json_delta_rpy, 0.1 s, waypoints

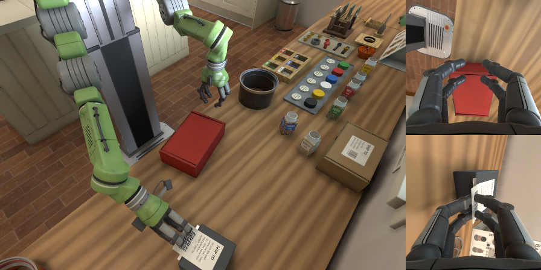R 713 -325 85, 75 18 -64, 62 15 77, 0, tips 18 -3 146, 18 8 146, -18 8 146, -18 -4 145. L 439 95 135, -2 0 -100, 96 27 -2, 30, tips 18 23 147, 18 -23 146, -18 -23 147, -18 23 146. Base. Camera 876 -413 727, -44 46 -77, 72 70 0

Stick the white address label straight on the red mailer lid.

{"right": {"position": {"x": 3.6, "y": 0.7, "z": 7.5}, "rotation": {"roll": -0.1, "pitch": 0.4, "yaw": -0.6}, "thumb": {"thumb_x": 0.0, "thumb_y": 14.9, "thumb_z": -8.3}, "index": {"index_x": 0.0, "index_y": -23.3, "index_z": -12.4}, "middle": {"middle_x": 0.0, "middle_y": -23.6, "middle_z": -13.1}, "ring": {"ring_x": 0.0, "ring_y": 18.1, "ring_z": -10.3}}, "left": {"position": {"x": 0.2, "y": -0.3, "z": 0.0}, "thumb": {"thumb_x": 0.0, "thumb_y": -0.1, "thumb_z": 0.6}, "index": {"index_x": 0.0, "index_y": -0.3, "index_z": 0.1}, "middle": {"middle_x": 0.0, "middle_y": -0.2, "middle_z": 0.3}, "ring": {"ring_x": 0.0, "ring_y": 0.1, "ring_z": 0.5}}}
